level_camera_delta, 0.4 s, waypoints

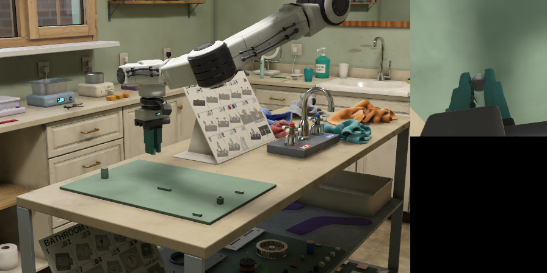R -154 421 1663, 0 100 0, 73 0 68, 16. Base. Camera 529, 0 23 97, 100 0 0

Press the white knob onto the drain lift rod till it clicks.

R606474606500505500492
